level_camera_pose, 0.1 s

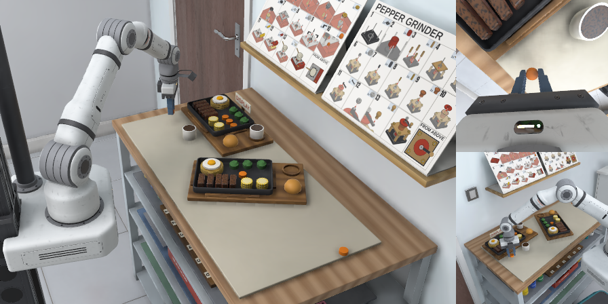R -211 1053 1869, 0 100 1, -5 1 -100, 25. Base. Camera 1968, 0 55 83, 100 0 0
R447763717500600501495501400025 B500500500

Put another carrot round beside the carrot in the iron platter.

R457760704500600500495500400021
